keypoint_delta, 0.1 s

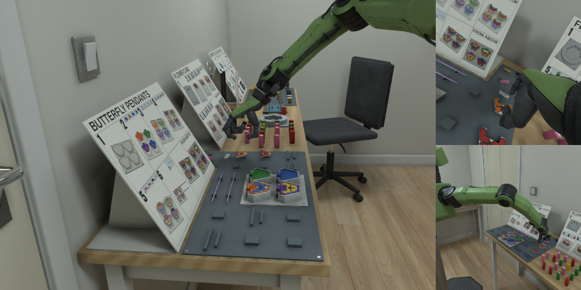R 54 367 1100, -4 98 -19, -99 -1 13, 18, tips 17 24 106, 17 70 108, 6 44 74, -10 40 66. Base. Camera 421, -2 32 95, 100 6 0

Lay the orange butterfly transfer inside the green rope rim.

R501513500504500499495499500t500500500i500500500m500500500r500500499 B500500500
